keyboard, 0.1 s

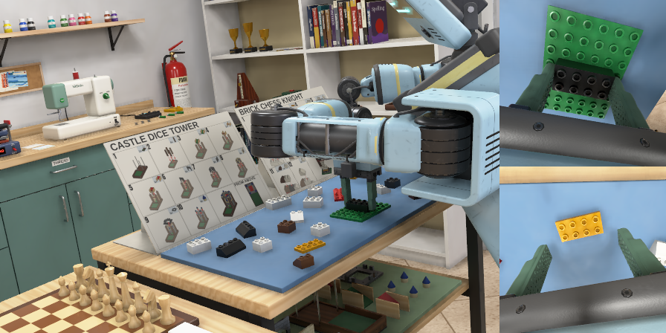R 265 436 1801, 0 100 1, 54 0 84, 80. L 218 472 1460, 0 100 1, 71 1 -71, 62. Base. Camera 1328, -3 23 97, 99 12 0

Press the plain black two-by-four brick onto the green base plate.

L> w1 z17
